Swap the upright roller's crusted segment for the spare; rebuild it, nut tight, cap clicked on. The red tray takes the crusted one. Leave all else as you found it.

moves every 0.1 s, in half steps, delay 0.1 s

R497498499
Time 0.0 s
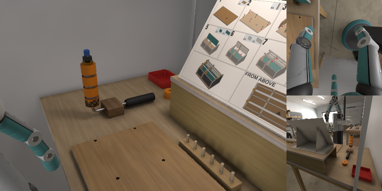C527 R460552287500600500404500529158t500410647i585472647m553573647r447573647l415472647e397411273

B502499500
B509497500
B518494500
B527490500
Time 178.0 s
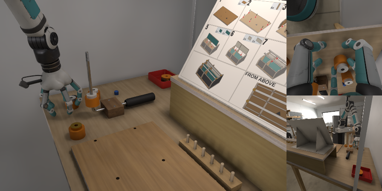C527 R430607439506599511551488585077t500454646i543486646m529537646r471537646l457486646e410460377

hold
hold
R501482497502500499500
R502462495505500496500
R507438491
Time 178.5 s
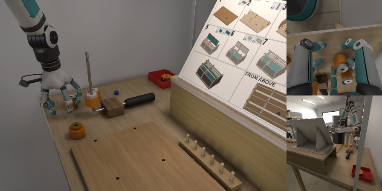C527 R430603438508599512551486585077t500454646i543486646m529537646r471537646l457486646e410457375

R513418489502498499500
R519402487
R522396484
R525394480
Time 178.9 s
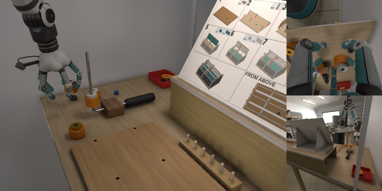C527 R433583436508599513550485585077t500454646i543486646m529537646r471537646l457486646e407447361

R525392480
R527392480
R529394479
R534398475
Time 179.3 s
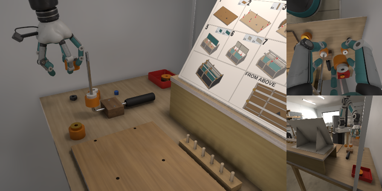C527 R439560432508599513550485585077t500454646i543486646m529537646r471537646l457486646e404440346

R537402472
R544414467498500501500
R547434464
R545470465
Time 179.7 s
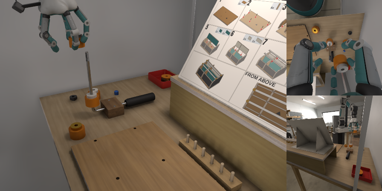C527 R448542425507599513550485585077t500454646i543486646m529537646r471537646l457486646e402437335

R540500469
R527522480
R512528492
R501520497500498500500
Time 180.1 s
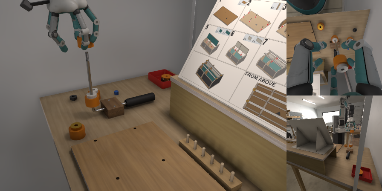C527 R454545421507599512550486585077t500454646i543486646m529537646r471537646l457486646e404437335

R499506498
hold
hold
hold
R499500498501500497500
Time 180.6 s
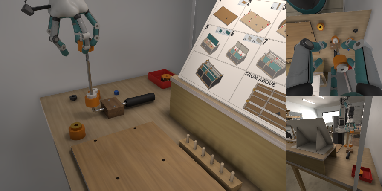C527 R453546421507599513549486586077t500454646i543486646m529537646r471537646l457486646e404437335

R499502496505500496500
R499506496507500495500
R499508496
R499508498
